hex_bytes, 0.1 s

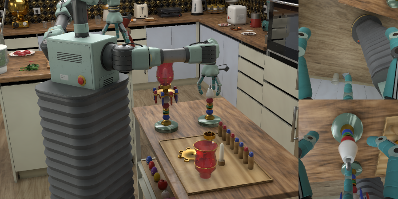R 300 698 2005, 2 100 -2, -39 -1 -92, 94, tips 0 -68 147, 42 24 147, -41 24 147. L -201 434 2174, 0 100 0, 83 0 -55, 142, tips 0 82 147, 71 -41 147, -71 -41 147. Base. Camera 883, -1 34 94, 100 4 0

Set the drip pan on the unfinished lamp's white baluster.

84286C7C08007FD83A52B8007EF7FB800800800800800800800800800800800800000800800800800800800800800800800800800
